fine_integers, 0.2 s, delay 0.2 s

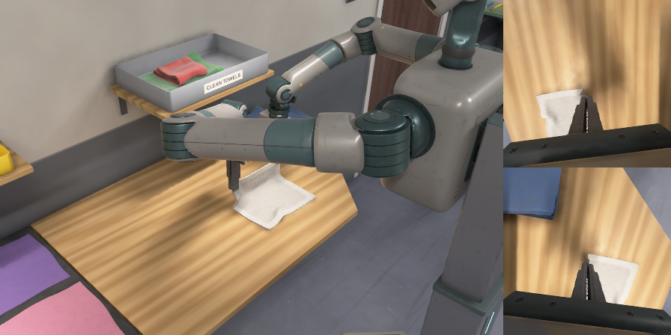R 611 -101 87, 1 0 -100, -100 0 -1, 3. L 612 109 86, 1 0 -100, 100 0 1, 4. Base. Camera -295 1004 1015, 56 -61 -56, -73 -68 0
61110,-10125,8679,-22147,22157,-57,334,61153,10853,8645,22185,22144,90,355,0,0,0

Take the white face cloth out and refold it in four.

56484,-10110,10811,-21937,21940,-511,567,56613,10955,10772,21993,21976,528,608,13,1,0
